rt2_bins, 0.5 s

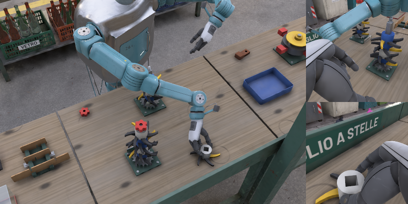R 751 -186 39, 62 4 -79, 5 -100 0, 27, tips 15 17 124, 15 73 125, 6 43 71. L 419 122 225, -49 -38 -78, -61 79 0, 38, tips 15 -10 124, 15 -83 125, 6 -43 74. Base. Camera 1091 -883 1274, -43 47 -77, 74 67 0

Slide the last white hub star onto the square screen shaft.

0 125 133 169 128 128 167 224 128 129 128 128 128 128 128 128 124 128 128 128 128 128 128 152 128 128 128 128 128 128 128 128 128 128 128 128
